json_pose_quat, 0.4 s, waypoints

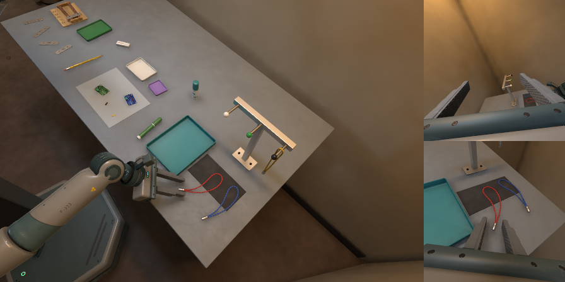R 602 159 28, 69 16 -71, 23 -97 1, 38. L 355 502 507, 93 -37 -7, -37 -89 -28, 128. Camera 669 -84 798, 1 50 -87, 98 15 10
{"right": {"position": [0.602, 0.159, 0.028], "rotation": [0.040, -0.917, -0.109, -0.381], "gripper": 0.038}, "left": {"position": [0.355, 0.502, 0.507], "rotation": [0.031, 0.692, -0.237, 0.681], "gripper": 0.128}}

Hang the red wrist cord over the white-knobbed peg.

{"right": {"position": [0.603, 0.158, 0.013], "rotation": [0.041, -0.917, -0.109, -0.381]}}
